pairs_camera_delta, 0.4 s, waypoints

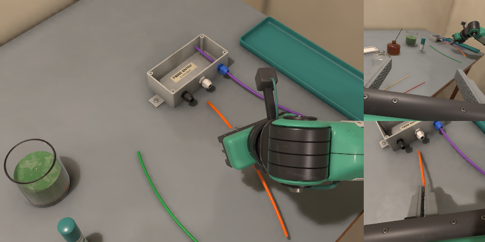R 94 21 724, -23 -8 97, 92 -34 19, 3. L -200 467 291, 8 -78 63, 99 2 -10, 110. Camera 660, -4 -57 -82

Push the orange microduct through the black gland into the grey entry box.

R: position x=+20 y=-12 z=-3 rotation rx=-0.3 ry=-9.2 rz=-12.2 grip=-3 | L: position x=+0 y=+0 z=+0 rotation rx=+0.0 ry=-0.1 rz=+0.0
